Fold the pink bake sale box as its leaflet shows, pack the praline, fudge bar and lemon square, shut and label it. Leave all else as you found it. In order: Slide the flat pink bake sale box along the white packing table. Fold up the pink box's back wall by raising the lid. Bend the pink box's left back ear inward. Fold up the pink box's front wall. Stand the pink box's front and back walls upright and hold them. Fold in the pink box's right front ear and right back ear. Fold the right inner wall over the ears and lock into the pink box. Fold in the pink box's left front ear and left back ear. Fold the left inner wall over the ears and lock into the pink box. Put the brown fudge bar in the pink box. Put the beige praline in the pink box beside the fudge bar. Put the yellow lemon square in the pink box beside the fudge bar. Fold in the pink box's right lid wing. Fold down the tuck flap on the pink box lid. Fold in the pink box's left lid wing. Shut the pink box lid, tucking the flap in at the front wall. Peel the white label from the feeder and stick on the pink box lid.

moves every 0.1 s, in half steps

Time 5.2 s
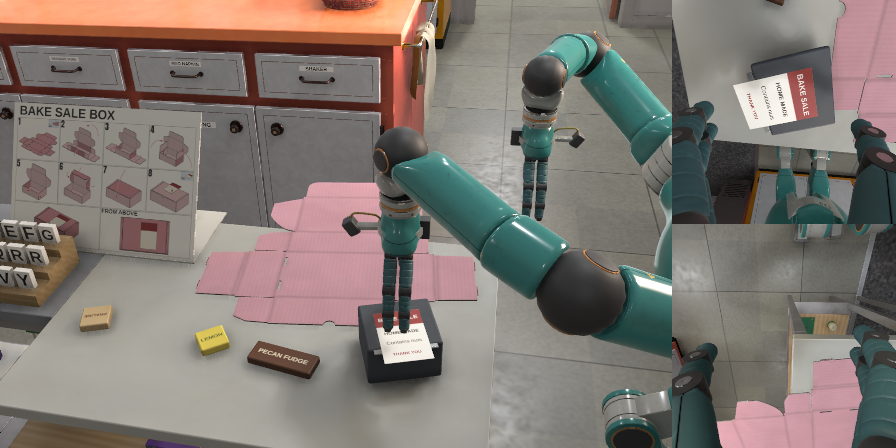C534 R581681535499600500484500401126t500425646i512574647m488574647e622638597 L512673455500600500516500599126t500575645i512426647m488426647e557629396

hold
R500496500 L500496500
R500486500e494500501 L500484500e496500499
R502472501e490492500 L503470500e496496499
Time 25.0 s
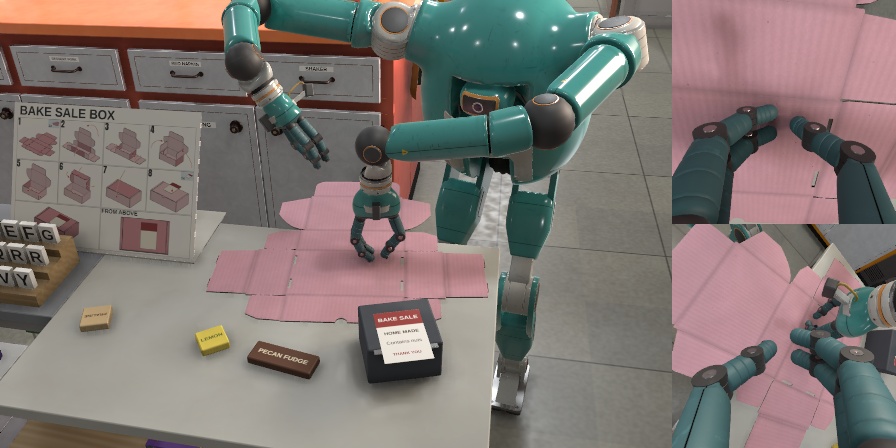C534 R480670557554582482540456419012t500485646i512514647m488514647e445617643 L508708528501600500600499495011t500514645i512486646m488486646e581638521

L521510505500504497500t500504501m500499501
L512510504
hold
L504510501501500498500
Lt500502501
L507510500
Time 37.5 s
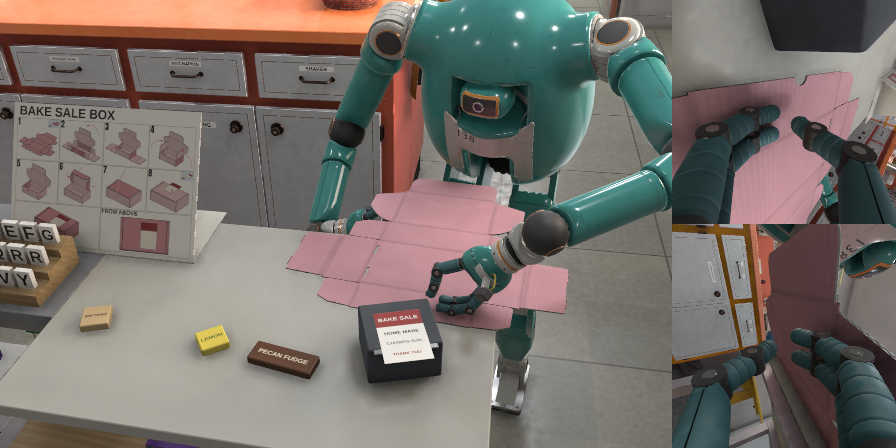C534 R529725583588463470465407512013t500484646i512514647m488514646e496706660 L534707488434572522432431524010t500515645i512488646m488488645e639651506

R504500498501500498500 Li500497501m500496502
Li500495501
R498500499 Lm500495502
Li500494502m500495502
Lm500494502
R497500498 Li500494502
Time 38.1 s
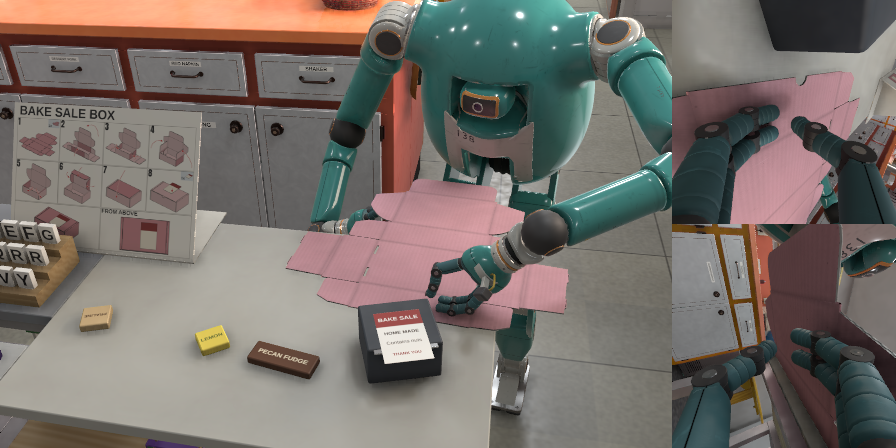C534 R529725583588462470464407512013t500484646i512514647m488514646e496706660 L533707488434572522432431524011t500515645i512487646m488487647e638651506

Lm500494501
Li500494501
Lm500494501
Li500493502m500493502
hold
R511498495498500499500 Li500493502
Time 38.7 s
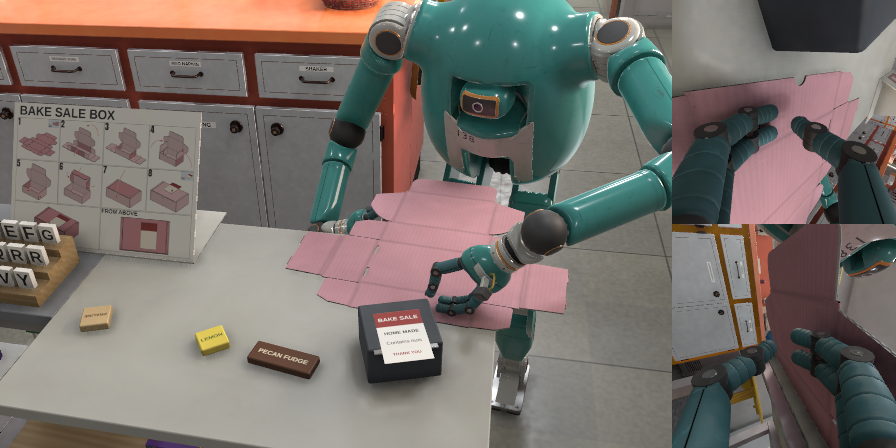C534 R529725583588462470464407512013t500484646i512514647m488514646e496706660 L533707488434572522432431524012t500515645i512486647m488486647e638651506

R525496489
R550492479499500494500 L502514501
R573486471497500490500 Lm500493501
R583478466497502490500e546516491 L502516501
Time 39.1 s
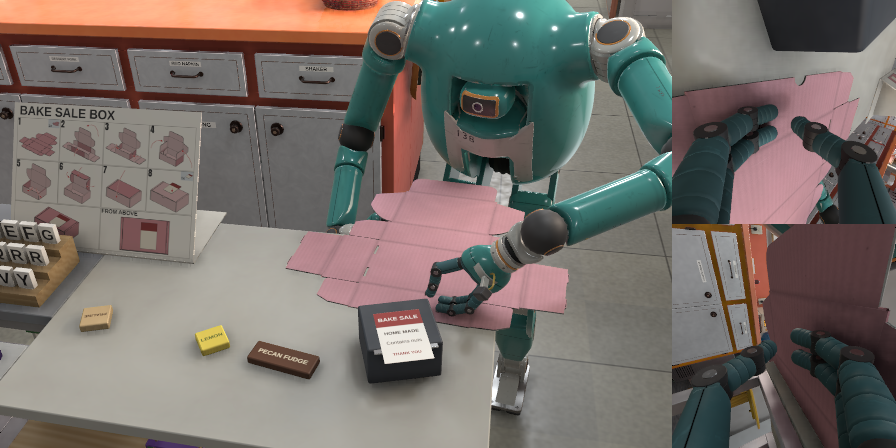C534 R541722578586457471460409514013t500484646i512514647m488514646e502709658 L533707488434572522432431524012t500515645i512486647m488486646e638651506

R579466466497504490500e543512499
R557446472500508493500e536504518 Li500493501
R532424479504514498500e528494540 Lm500492502
R511408481504518501500e517488549 Li500492502
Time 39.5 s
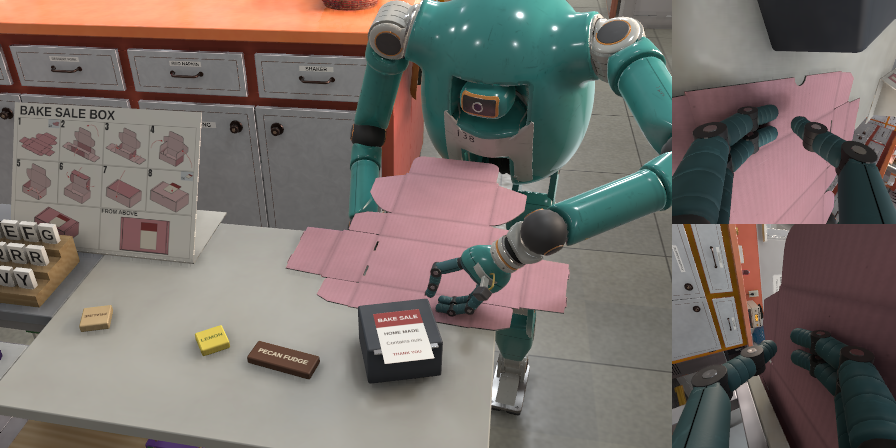C534 R551709572582455464458411516013t500484646i512514647m488514646e510710662 L533707488434572522432431524012t500515645i512486646m488487646e638650506

R499402477506520502500e510486544
R492404467506520505500e501490530
R487408453506520505500e491494509 Lm500492503
R480416439508520506500m500501501
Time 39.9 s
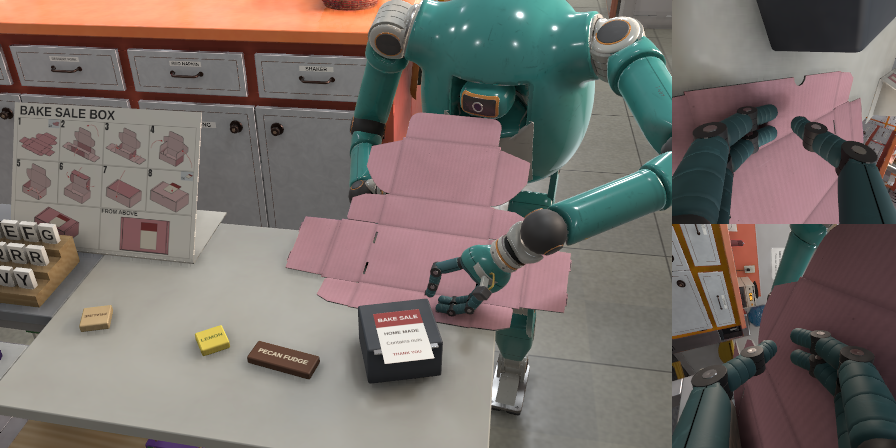C534 R549689564577460450464409518012t500484646i512514647m488514646e510708668 L533707488434572522432431524013t500515645i512486647m488486647e638650506

R475428428509518509500m500502501
R472440416509516511500 Lm500492502
R469450409509516511500 L502518501
R467460405511516513500e430494425
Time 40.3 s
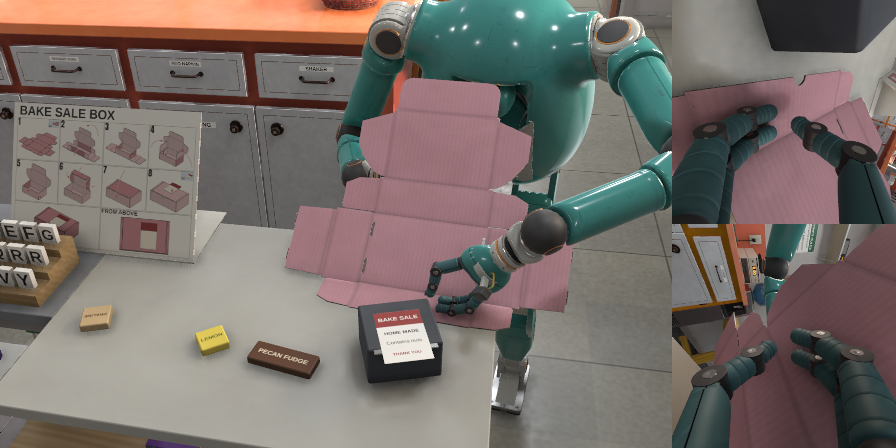C534 R543676546573469439473405516013t500484646i512514647m488514647e500708657 L533707488434572522432431524013t500515645i512486647m488486647e638650506

R465466401512516514500e419484417
R464474400513514517500m500501500e415474412
R464480400513512517500e418464412
R466486407513510517500
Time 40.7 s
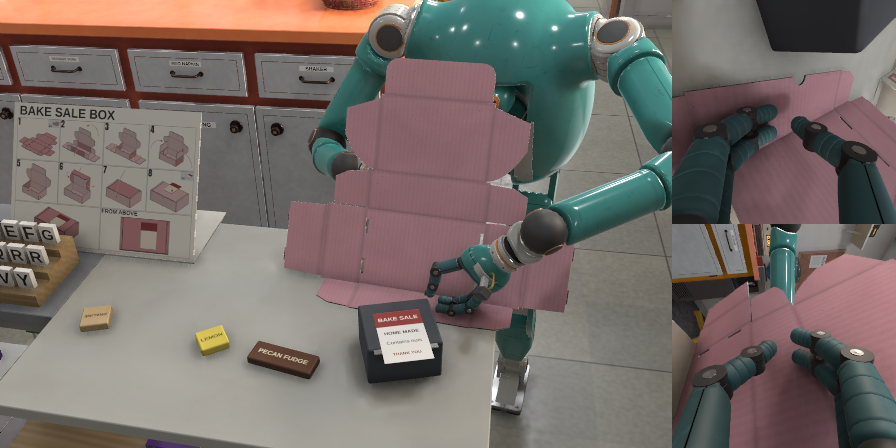C534 R537671528570481431484402510013t500484646i512514647m488515647e483703638 L533707488434572522432431524013t500515645i512486647m488486647e638650506

R469490413512508518500
R475494432511506515500
R483496456507504510500
R496496495502502501500 Lm500492501
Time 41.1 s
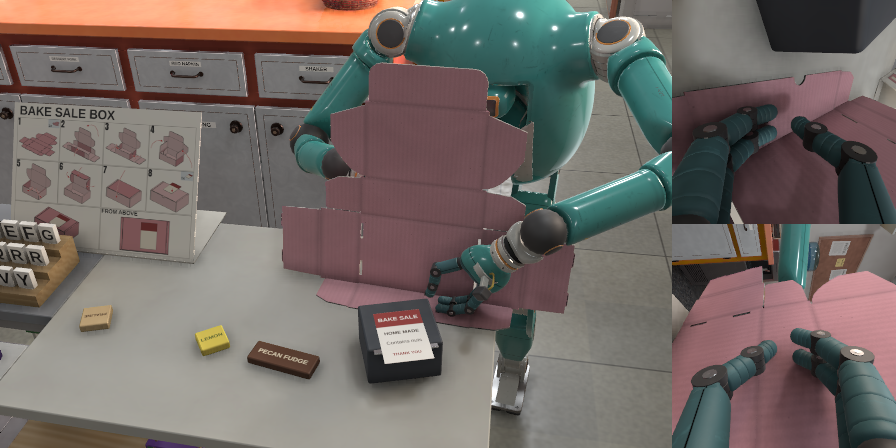C534 R531669513569494428495400504013t500484646i512514647m488515647e473695625 L533707488434572522432431524012t500515645i512486647m488486647e638650506

R511496533496498492500m500499500
R525496568492494484500
R533496591487492481500
R535500599487490481500m500501500
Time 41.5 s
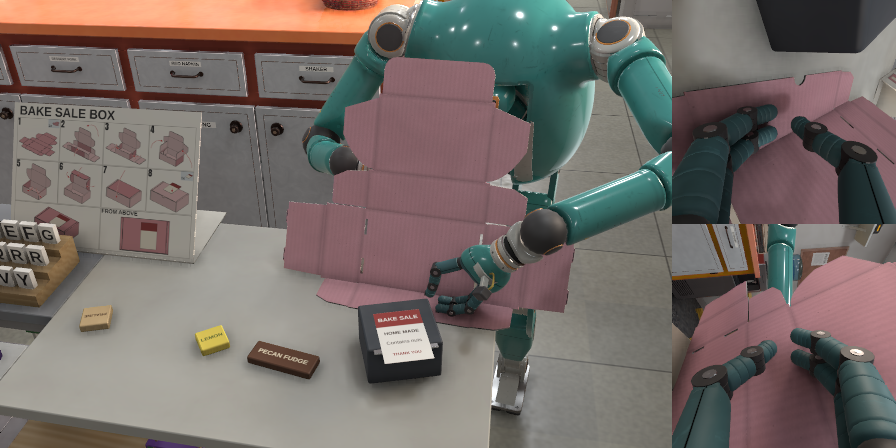C534 R537668529570481431484402510013t500484646i512514647m488514647e480701636 L533707488434572522432431524012t500515645i512486647m488486646e638650506

R536502600488488482500e568534591
R536506600487488483500e569524589 L502514501m500491502
R536512600489486485500 L503508502
R534524596489484487500 L505500506
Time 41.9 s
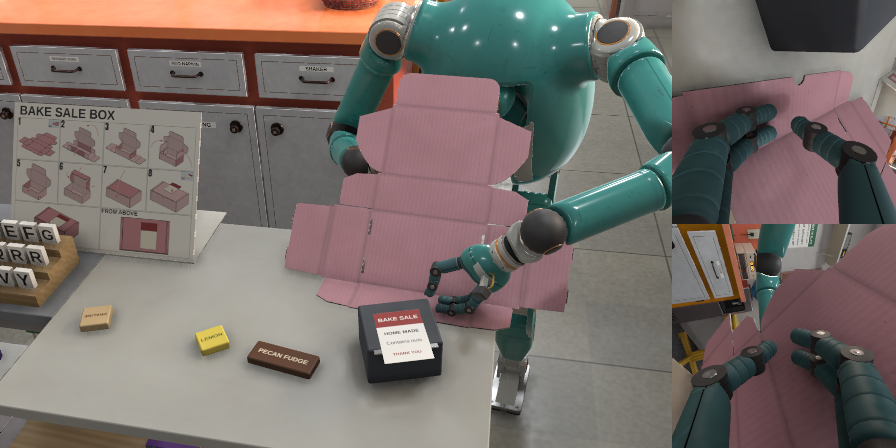C534 R544670550573468439472405516013t500484646i512514647m488514646e494707656 L533706489434572522432431524014t500515645i512484647m488485647e638650506

R532536592489484487500 L507490510m500492502
R529552583491484489500 L507484515i500496501m500494502
R524564569491484491500 L506478516i500502500m500499501
R517578552492482494500e526496521 L506476516i500505499m500505499
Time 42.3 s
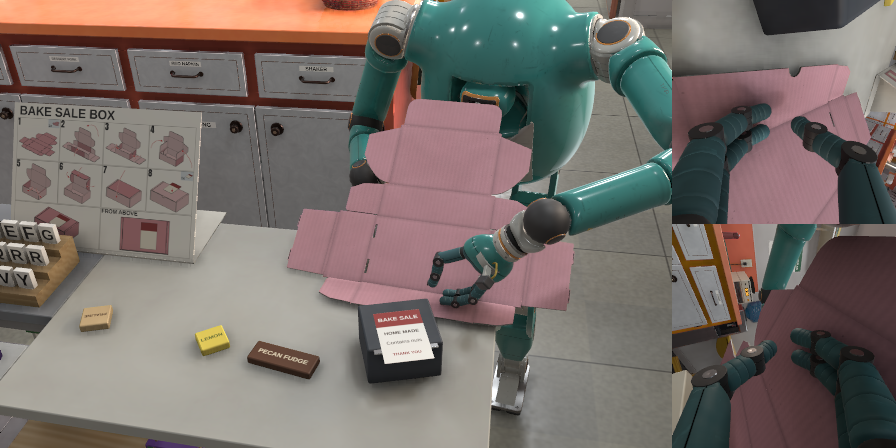C534 R549680565576460448464408518013t500484646i512514647m488514647e509706670 L534703491434572522432431524019t500515645i512480648m488478649e641648506

R510588537492482494500e512502501 L505476521500502500500i500505498m500507498
R506592526494484495500 L504482525500504500500
R506594519495484496500 L506492529500506500500i500502499
R503590512497484498500 L505502531502506501500
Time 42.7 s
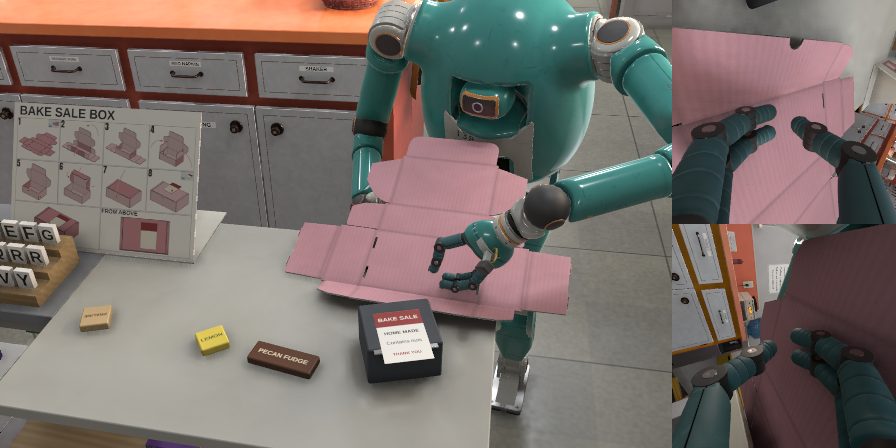C534 R552701573580454461458411518013t500484646i512514647m488514647e511708668 L536699497435572524433430526014t500515645i512485646m488485647e644646505

R501588508496484499500 L504512532m500501500
R500580503497486500500 L503516527502502501500
R498570499497488500500e485510452 L502514518500502503500
R498552499497492500500 L500510510
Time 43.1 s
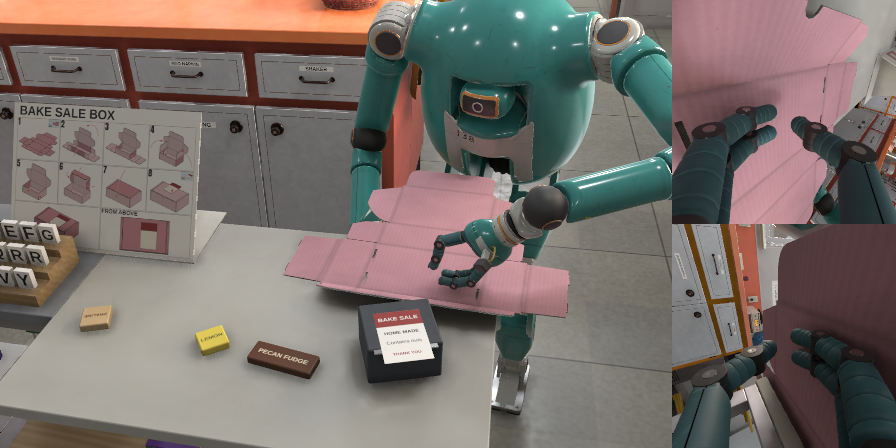C534 R552718573583452470455412516013t500484646i512514647m488514647e510711658 L536702502434571526434429526013t500515645i512485646m488485647e646648506

R498536499499494502500 L499504504
R501520498
hold
hold
hold
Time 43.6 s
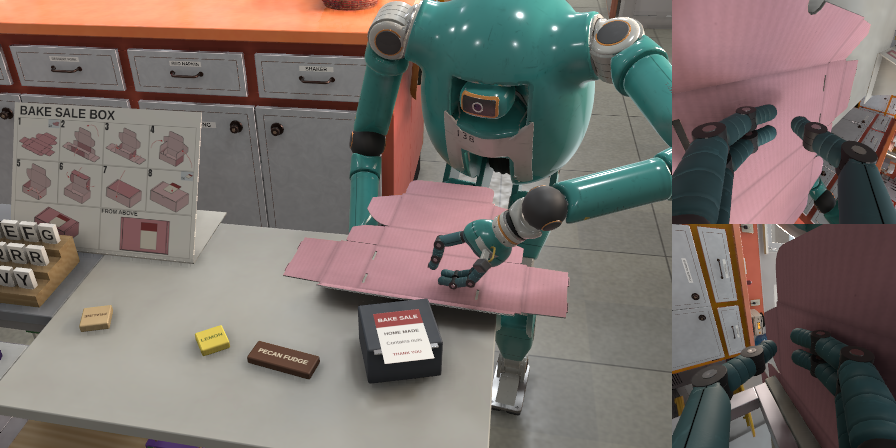C534 R552721573584453472455412515013t500484646i512514647m488515647e509711654 L536702503434571526434429526013t500515645i512485646m488485647e646648506

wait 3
R502502501
hold
hold
L500504500
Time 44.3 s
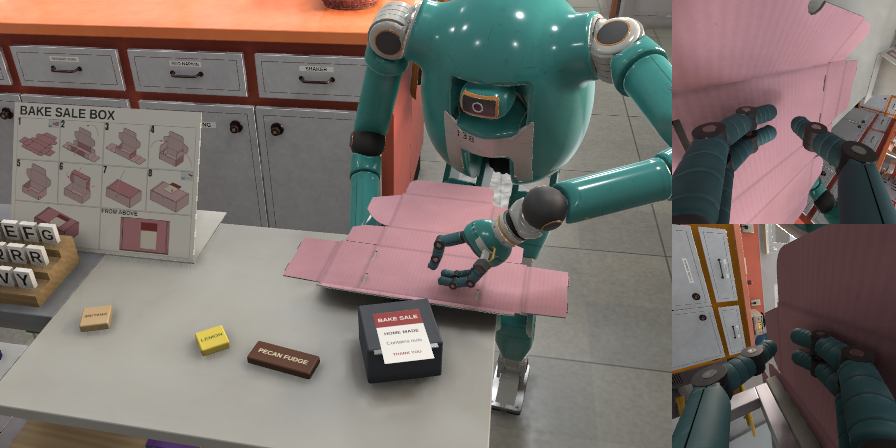C534 R552721573584453472456412515013t500484646i512514647m488515647e509711655 L536702503434571526434429526013t500515645i512485646m488485647e646648506

L501508498
R498498499 L501516498
R500492497 L501522498501498498500e497504500
R496478492502506501500 L500524497e497506500
